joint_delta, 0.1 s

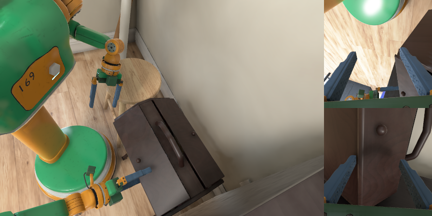R joints 25 34 -80 69 -140 -20 -88, 393 -28 539, 59 71 -38, 25 29 92, 80. L joints -45 21 19 129 60 -89 -45, 143 156 570, 0 -54 -84, 69 61 -39, 80. Torso joints 589. Camera 428 -179 1245, -9 52 -85, 93 36 12

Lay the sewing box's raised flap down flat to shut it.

R463573553624521585459500 L500500500500500500500499
